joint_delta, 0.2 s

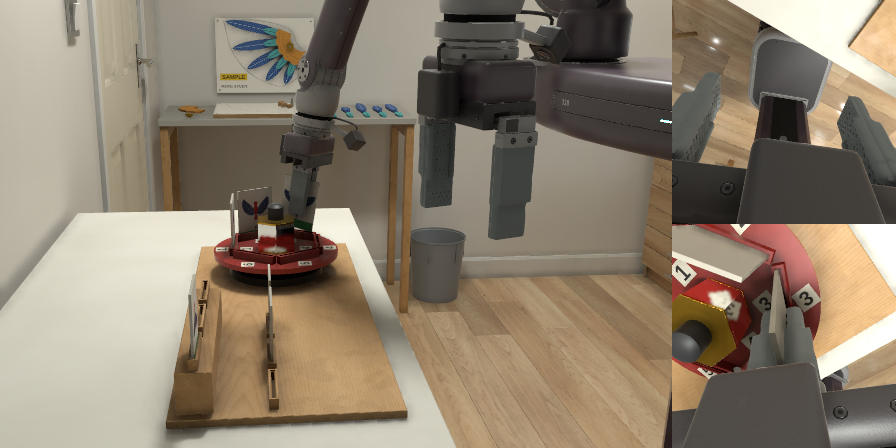R joints 61 45 42 70 24 19 -33, 298 -557 103, 16 -3 -99, -76 -64 -11, 6. L joints -16 21 21 107 0 31 16, 404 89 273, 0 0 -100, 0 -100 0, 94. Torso joints 847. Base. Camera 771 620 444, -40 -87 -28, -91 41 1

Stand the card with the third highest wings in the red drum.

R499504503497505496496494 B500500500
